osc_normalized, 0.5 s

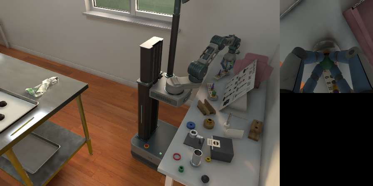R 323 582 65, 0 0 -100, 26 -96 0, 24, tips 0 -19 156, 21 0 156, 0 23 156, -21 0 157. Base. Camera 542 -1236 1017, -43 67 -61, 84 55 0

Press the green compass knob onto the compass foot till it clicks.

[0.001, -0.004, 0.004, 0.000, 0.000, 0.000, 0.50, 0.000, -0.191, 0.079, 0.265, 0.000, 0.136, 0.000, 0.260, 0.129, -0.268, 0.000, 0.130, 0.000, 0.000, 0.000]
